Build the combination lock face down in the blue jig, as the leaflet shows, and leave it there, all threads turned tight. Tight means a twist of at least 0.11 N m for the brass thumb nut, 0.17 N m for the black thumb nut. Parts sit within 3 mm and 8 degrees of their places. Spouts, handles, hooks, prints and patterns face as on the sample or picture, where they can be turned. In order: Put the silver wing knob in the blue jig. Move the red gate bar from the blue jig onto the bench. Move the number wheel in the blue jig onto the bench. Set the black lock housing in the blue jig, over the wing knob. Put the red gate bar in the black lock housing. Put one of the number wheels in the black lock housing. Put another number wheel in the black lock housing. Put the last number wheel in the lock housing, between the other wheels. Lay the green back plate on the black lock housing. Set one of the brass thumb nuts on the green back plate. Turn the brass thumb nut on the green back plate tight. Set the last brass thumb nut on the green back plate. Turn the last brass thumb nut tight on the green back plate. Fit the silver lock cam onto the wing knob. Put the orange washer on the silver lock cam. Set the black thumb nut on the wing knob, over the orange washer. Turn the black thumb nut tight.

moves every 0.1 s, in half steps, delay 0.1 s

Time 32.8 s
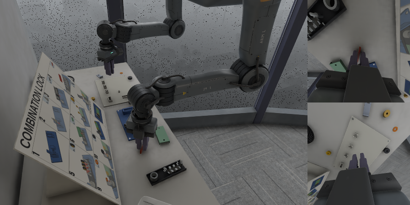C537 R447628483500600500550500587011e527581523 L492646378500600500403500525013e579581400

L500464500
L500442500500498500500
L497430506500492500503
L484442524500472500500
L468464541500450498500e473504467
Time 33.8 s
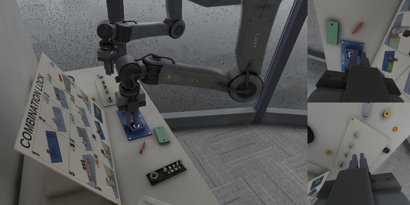C537 R447629483500600500550500587011e527582523 L481630394501600499409500459016e568582387

L462516552502436502500e453500514
L480526533500462500500
L494528513500484500500
L500518502
hold
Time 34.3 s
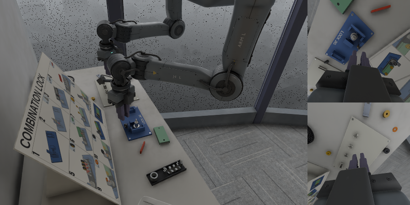C537 R447628483500600500550500587011e527582523 L473635406500600500438500421016e558582389

hold
hold
hold
L500512500
L500522498
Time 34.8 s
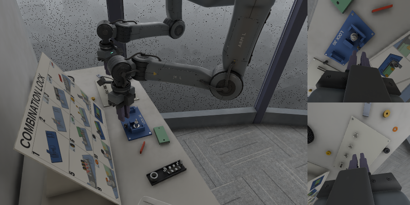C537 R447628483500600500550500587011e527582523 L473636405500600500438500421016e558583390

L502528500
L502528500
L500522498
L500514500
L500508500
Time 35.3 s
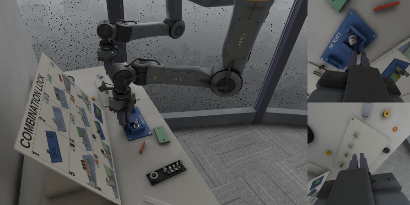C537 R447629483500600500550500587011e527582523 L473642405500600500438500421016e559583395

hold
hold
L500500500500500500484
L500500500
hold
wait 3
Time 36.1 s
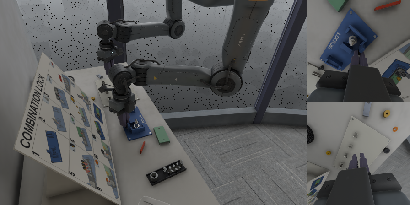C537 R447629483500600500550500587011e527582523 L473643405500600500438500421006e559583396

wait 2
L500482500
L500460500
L501438496
L502426490
L508440465
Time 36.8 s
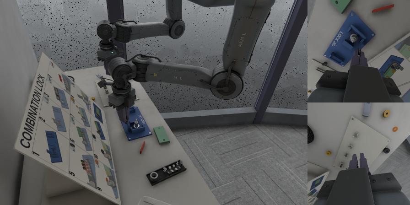C537 R447629483500600500550500587011e527582523 L473635405500600500438500421006e558582390

L514466433
L520488408
L523500401
L518516418
L512534443
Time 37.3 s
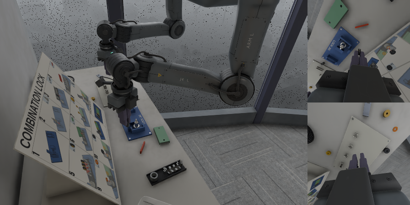C537 R447629483500600500550500587011e527582523 L477626386500600501438500421006e563582382

L505554472
L501562492
L500556502
L500546502
L500532500
